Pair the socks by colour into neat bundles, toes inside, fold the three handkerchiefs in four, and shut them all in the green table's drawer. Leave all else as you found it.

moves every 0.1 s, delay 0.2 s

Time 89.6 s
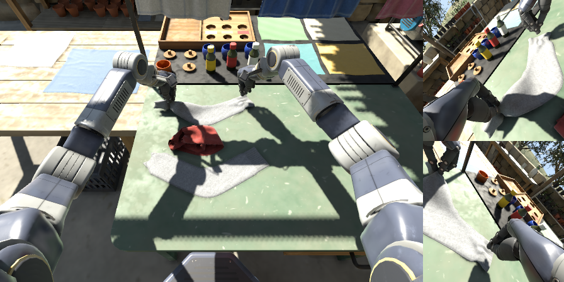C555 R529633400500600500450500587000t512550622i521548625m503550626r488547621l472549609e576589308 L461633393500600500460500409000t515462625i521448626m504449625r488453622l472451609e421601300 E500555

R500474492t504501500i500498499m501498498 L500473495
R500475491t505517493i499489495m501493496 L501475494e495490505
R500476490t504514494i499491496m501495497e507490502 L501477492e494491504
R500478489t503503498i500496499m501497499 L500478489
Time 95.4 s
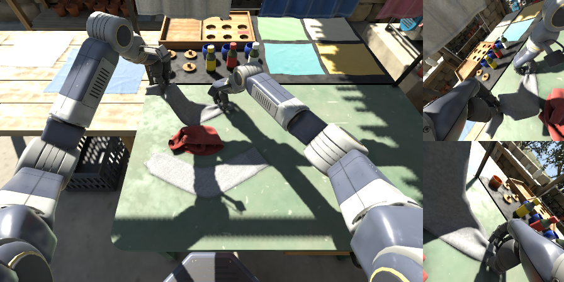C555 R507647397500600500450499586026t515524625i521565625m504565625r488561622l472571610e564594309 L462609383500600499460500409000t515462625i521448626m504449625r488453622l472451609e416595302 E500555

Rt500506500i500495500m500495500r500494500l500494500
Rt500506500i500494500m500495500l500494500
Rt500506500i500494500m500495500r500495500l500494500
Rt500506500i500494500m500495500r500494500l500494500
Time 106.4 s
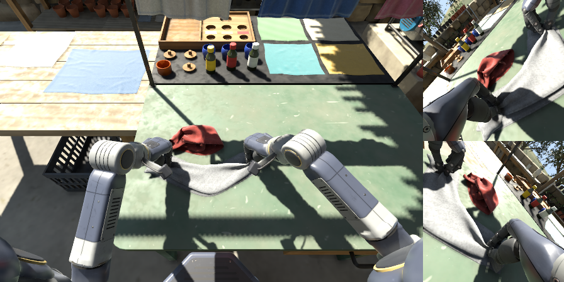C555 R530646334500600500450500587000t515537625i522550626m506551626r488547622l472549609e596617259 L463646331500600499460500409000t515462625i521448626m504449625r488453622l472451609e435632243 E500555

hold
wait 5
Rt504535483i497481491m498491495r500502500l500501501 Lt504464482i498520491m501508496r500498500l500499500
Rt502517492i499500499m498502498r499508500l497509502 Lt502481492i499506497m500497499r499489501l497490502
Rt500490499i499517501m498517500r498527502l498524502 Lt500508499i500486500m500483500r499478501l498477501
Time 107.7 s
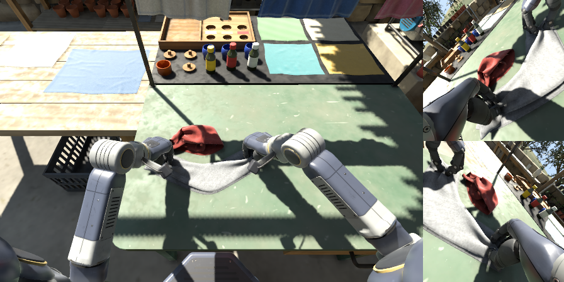C555 R530646335500600500450500587030t515524625i521567626m504572626r486573623l471574611e596616259 L462646331500600499460500409023t515472625i521436626m504432625r487431623l471429610e434632243 E500555

Rt500501500i500510498m500501500 Lt500503499
Ri501499501 Lt500496500
Ri501493502 Lt500494501i500499500r500499500
Lt500495501i500501501m500500501
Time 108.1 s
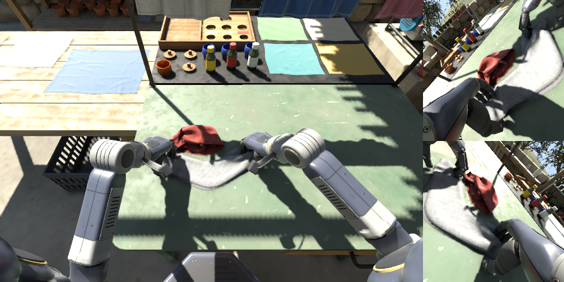C555 R530647335500600500450500587056t515513625i520587623m504581625r488579622l472581610e596617259 L463646331500600499460500409057t515489623i521417624m504419624r487424622l472422609e434632243 E500555

Li500503501m500502501
Ri500498500m500499500 Li500504501m500503501
Ri500498500 Li500505501m500504501
Li500505501m500504501
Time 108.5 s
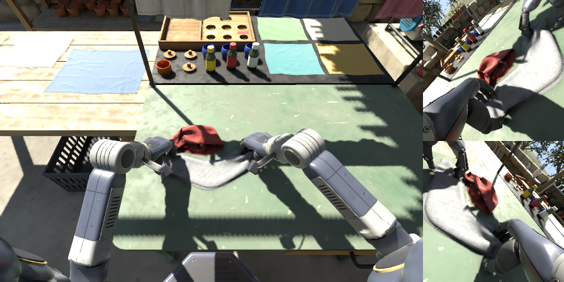C555 R530647335500600500450500587051t515514625i521581625m504580625r488580622l472582609e596617259 L463646331500600500460500408050t515483624i521418624m504419625r487423622l473421609e435632243 E500555

Li500504501
Lt500496499i500501500m500501500r500503500l500503500
Lt501490498i500504499m500502499l500504500
Lt501487498i500506499m500503499r500503500
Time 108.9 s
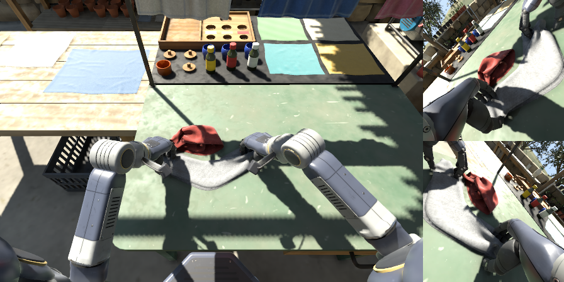C555 R530647335500600500450500587050t515514625i521579625m504580625r488580622l472582609e596617259 L463646331500600500460500409045t515482624i521422626m504422626r487423622l473421609e435632243 E500555

Lt500493500i500504500r500502500
Lt500499500r500503500l500502500
Lm500502501r500503500l500503500
Lt500502500i500501500r500503500l500504500
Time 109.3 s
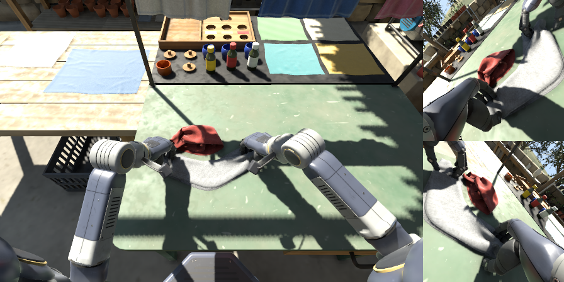C555 R530647335500600500450500587050t515514625i521579625m504580625r488580622l472582609e596617259 L463646331500600500460500409031t516471623i521426625m504425625r487427622l473425609e435632243 E500555

Lt500502501
Lt500502501l500501500
Ri499499500 Lr500501500
Lr500501500l500501500
R500498499 L499498499t500501500
R500493499m500499501 L499489499r500501500
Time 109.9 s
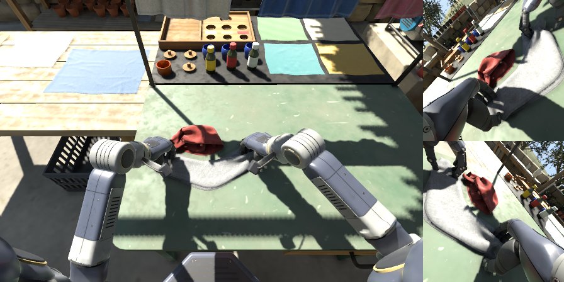C555 R530647335500600500450500587050t515514625i521579625m504580625r488580622l472582609e596617259 L463646331500600500460500409034t515475624i521426625m504426625r487431622l473429609e434632243 E500555

R499488499i501500500 L500482499
R499485499m500499500 L500483499t500507501i500497501m500497500r500492500l500492500
R500485499m500500499 L500488499
R500488499i500501500 Lt500506500i500498500l500493500
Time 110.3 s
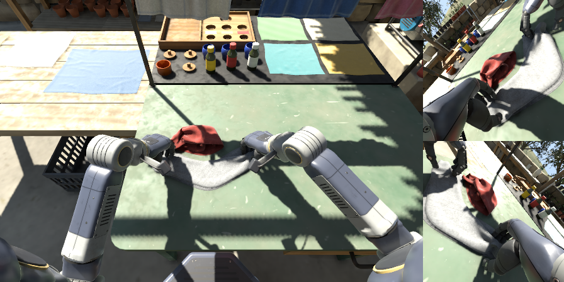C555 R530644335500600500450500587050t515514625i520578625m504579626r488580622l472582609e597616260 L463642331500600499460499408034t515476624i521427625m504426625r487431622l473430609e429631246 E500555

R500492499m500501500 L500498499500501500500
R500494499 L499499499500502500500
R501495499500499500500 L498500499500503500500
R502496500500498500500 L498500500500503500500
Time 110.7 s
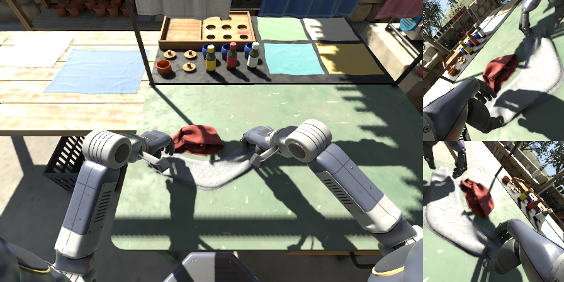C555 R530639335500600500450500587050t515514625i521579625m504579625r488580622l472582609e598614263 L463639331500600499459499409044t515482624i521424625m504424626r487423622l472421609e425630249 E500555

R502496500500498500500e506494503 L499499500501504500500
R503496499500497500500e506494502 L499499499501506500500
R504495499500496500500 L498499499500507499500
R505495500500496500500 L497499500500508499500
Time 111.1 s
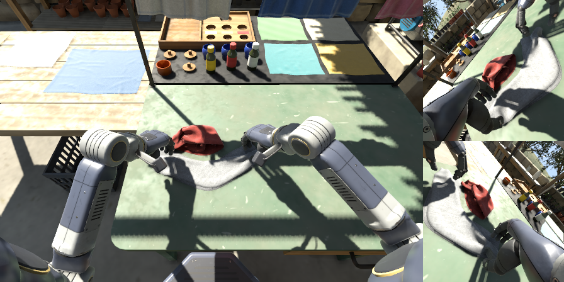C555 R531637335500600500447500585050t515514625i521579625m504579625r488580622l472582609e600612263 L462639331500600500453500412044t515483624i521424625m504423626r487423622l472421609e424629249 E500555

R506496500501495500500 L497500500500509500500
R507497499501495500500 L497500500500510500500
R508497499500494500500 L496499500500511500500
R509497499500493500500 L496499500500512500500
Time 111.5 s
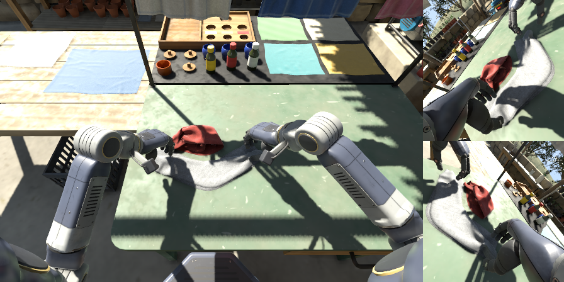C555 R533635335500600500442500582050t515514625i521579625m504579625r488580622l472582609e601611263 L461639331501600500444500417044t515483624i521424625m504423626r487423622l472421609e421628251 E500555

R510497500500492500500 L496499500500514500500e484492508
R510497500499491500500 L496500500500515500500e483491509
R511497500500491500500 L495500500500516500500e484491509
R512498500500491500500 L495500500500517500500e486491510
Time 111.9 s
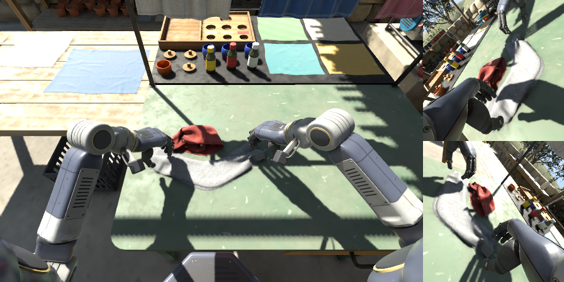C555 R538634335500600500433500574050t515514625i521579625m504579625r488580622l472582609e605608262 L459639332500600499427500432044t515483624i521424625m504423626r487423622l472421609e413625255 E500555

R512498500500490500500 L495499501500517500500e486490512
R512498499500490500500 L495499501500517499500e487490513
R513498499500490500500 L494500500500518499500e488490513
R513498500500489500500 L494500500501518500500e489489514
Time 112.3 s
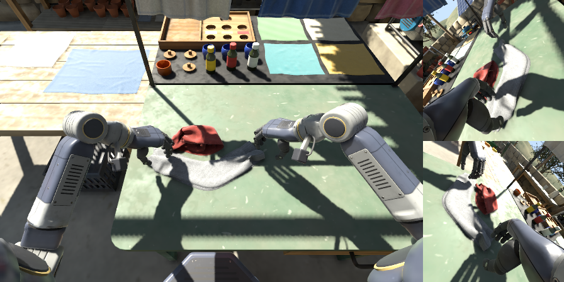C555 R543633335500600500422500563050t515514625i521579625m504579625r488580622l472582609e608605261 L457639332500600499412500453044t515483624i521424625m504423626r487423622l472421609e407620260 E500555

R513498500500489500500 L495499501501519500500
R513499500500489500500 L495499501500519500500
R513500499500490500500 L495500500500518500500
R513499500500490500500 L494500500500517500500
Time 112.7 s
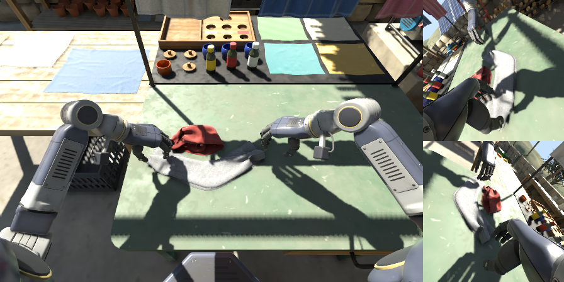C555 R548632336500600500414500551050t515514625i521579625m504579625r488580622l472582609e610602261 L455638333500600500403500476044t515483624i521424625m504423626r487423622l472421609e403616264 E500555

R512499500500490500500 L494499500500516500500
R511500499500491499500 L495499501500515500500
R510500499500492499500e504492504 L496500500500514500500
R509499499500493500500 L497500500500513500500
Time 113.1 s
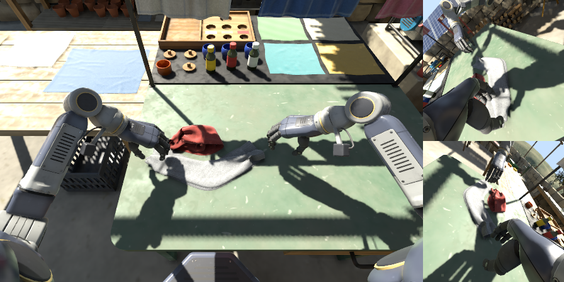C555 R554632336500600500407500537050t515514625i521579625m504579625r488580622l472582609e611600262 L453638333500600500400500503044t515483624i521424625m504423626r487423622l472421609e401612271 E500555

R507499500500494501500 L497500500500510500500
L498500499500505500500
hold
hold
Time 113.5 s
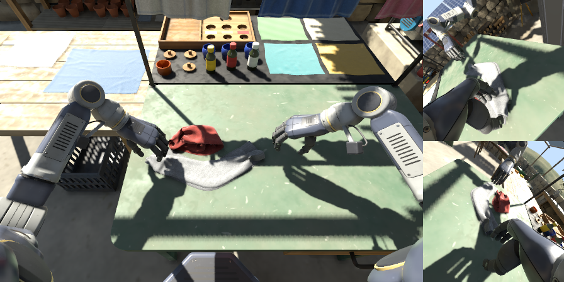C555 R558632336500600500403499526050t515514625i521579625m504579625r488580622l472582609e612598263 L451639334500600500403500523044t515483624i521424625m504423626r487423622l472421609e400608275 E500555

hold
L500500501500502499500
L501500504500503498500
L502501505499504498500
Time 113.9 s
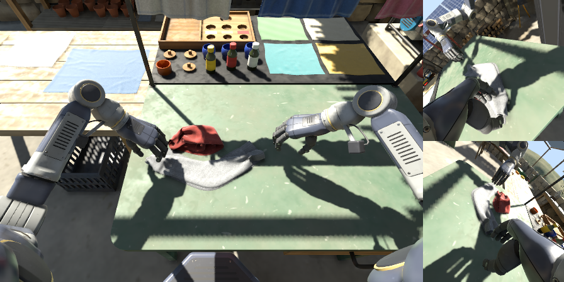C555 R558632336500600500403500526050t515514625i521579625m504579625r488580622l472582609e612598263 L451639334501600500403501525044t515483624i521424625m504423626r487423622l472421609e400608276 E500555

L501503505499505498500
L501505504500504498500
L501506504500503498500
L501506502500503499500
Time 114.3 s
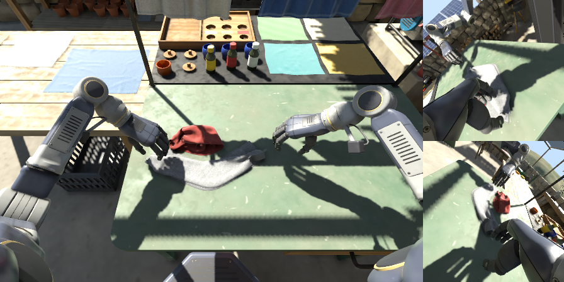C555 R558632336500600500403500526050t515514625i521579625m504579625r488580622l472582609e612598263 L452640336504600498405504531044t515483624i521424625m504423626r487423622l472421609e401607279 E500555

L500507501500502500500
L500509500
L500510499
L500509499
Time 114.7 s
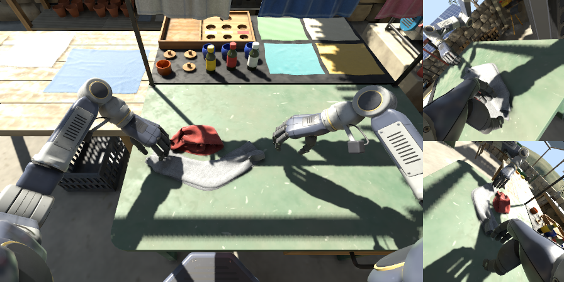C555 R558632336500600500403500526050t515514625i521579625m504579625r488580622l472582609e612598263 L452644338505600498406505534044t515483624i521424625m504423626r487423622l472421609e402607280 E500555

L500508499e499499500
hold
L499502499500500500500i500499500
hold
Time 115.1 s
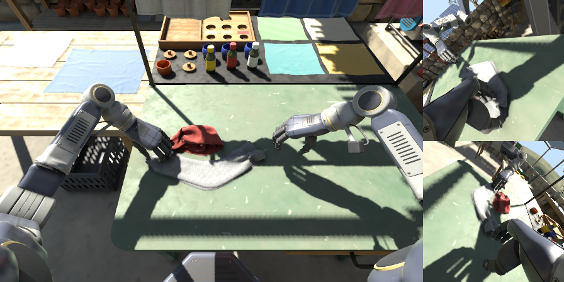C555 R558632336500600500403500526050t515514625i521579625m504579625r488580622l472582609e612598263 L452647338505600498406506534043t515483624i521425625m504424625r487423622l472421609e403608280 E500555

hold
L501502499t500495500i500504500m500505500r500505500l500505500
L502502498
L503502498i500504500m500505500r500505500l500505500
L502502498t500496500i500504500m500505500r500505500l500505500
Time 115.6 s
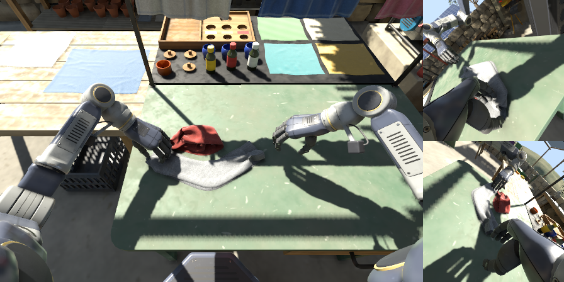C555 R558633336500600500403500526050t515514625i521579625m504579625r488580622l472582609e612598263 L453647338505600498406506534041t515481624i521426625m504426625r487426622l472424609e402607280 E500555

L502502498i500504500m500505500r500505500l500505500
L502502498t500496500i500504500m500504500r500505500l500505500
L502502498t500496500i500504500m500504500r500505500l500505500
L502502498t500496500i500503500m500504500r500505500l500505500
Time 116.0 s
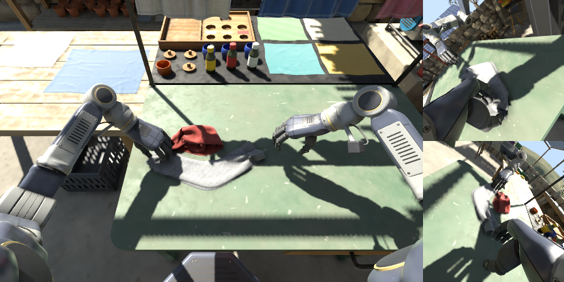C555 R558632336500600500403500526050t515514625i521579625m504579625r488580622l472582609e612598263 L454647337506600498406506534031t515477624i521431625m504431625r487432622l472430609e403608280 E500555

L502502498t500496500i500503500m500504500r500505500l500505500
L502502498t500496500i500503500m500504500r500505500l500505500
L502502498t500495500i500503501m500504501r500505500l500505500
L502502498t500495500i500503501m500504501r500506500l500505500
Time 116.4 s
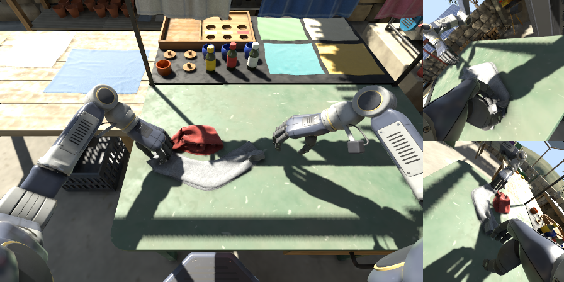C555 R558632336500600500403500526050t515514625i521579625m504579625r488580622l472582609e612598263 L455647337506600498406506534022t515473624i521436625m504436625r487439622l472437609e403608280 E500555

L502502498t500495500i500503501m500504501r500506500l500505500
L502502498t500495500i500504500m500505500r500506500l501505500
Lt500495500i500505500m500505500r500506500l501505500
Lt500495500i500505500m500505500r500506500l500505500
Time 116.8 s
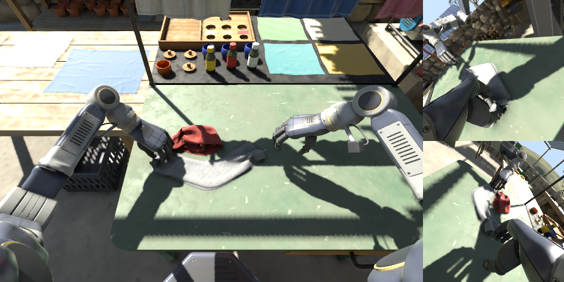C555 R558632336500600500403500526050t515514625i521579625m504579625r488580622l472582609e612598263 L456646336506600498406506534011t515468625i521442625m504441625r487446622l472443609e403609280 E500555

Lt500494500i500505500m500505500r500506500l500505500
Lt500493500i500506500m500505500l500505500
Lt500492499i500507499m500505500
Lt500490499i500508498m500506500
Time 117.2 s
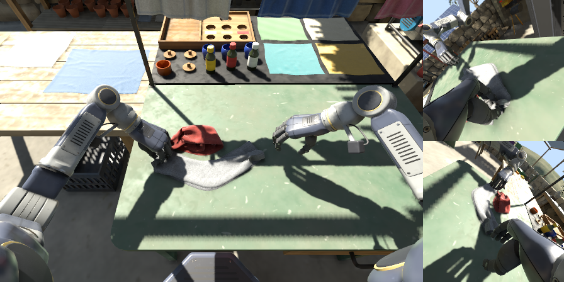C555 R558632336500600500403499526050t515514625i521579625m504579625r488580622l472582609e612598264 L456646336506600498406506534004t515465626i521445626m504446626r487453622l472449609e403609280 E500555

Lt500495499i500504499m500504500
Lt501481494i499511496m500504498
Lt503468486i498519492m501508495
Lt505458479i497524489m501510494
hold
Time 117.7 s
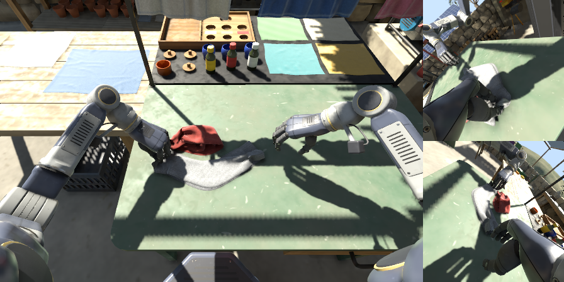C555 R558633336500600500403499526050t515514625i521579625m504579625r488580622l472582609e612598264 L456646336506600498406506534000t515463626i521447626m504449626r487453622l472451609e403608280 E500555

L500503499t504460479
Li496524489
L500502499
L500497498
L501491498
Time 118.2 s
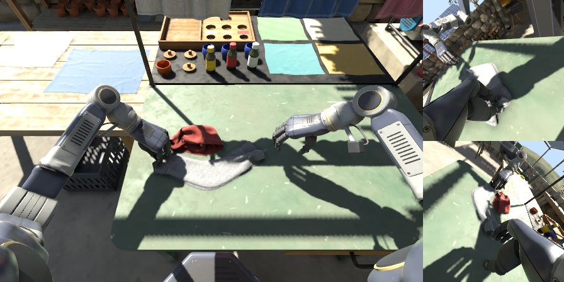C555 R558632336500600500403500526050t515514625i521579625m504579625r488580622l472582609e612598263 L457646336505600498406506534000t516461626i523447627m504451625r487453622l472451609e403608280 E500555

L503485498
L506481497
R500499498 L509481495501500502500
L511483494501500503500
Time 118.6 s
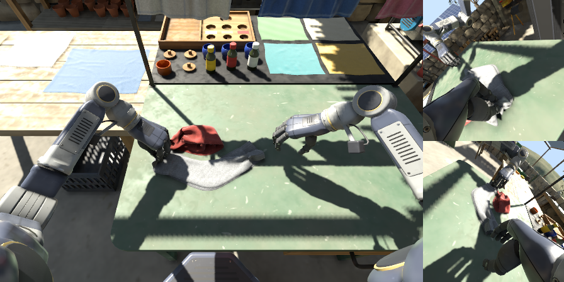C555 R558632336500600500403500526050t515514625i521579625m504579625r488580622l472582609e612598263 L458641336505600498406506534000t515460625i522446627m503451625r487453622l472451609e403607281 E500555

L512486495501500503500
L511490496501500502500
L507495497
L502498498
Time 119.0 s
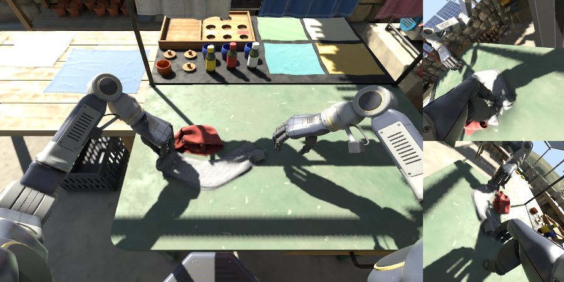C555 R558632336500600500403500526050t515514625i521579625m504579625r488580622l472582609e612598263 L462635334501600499406501534000t515460625i522446627m503451625r487453622l472451609e404606283 E500555

L499499498500500500500
L499500499
hold
hold
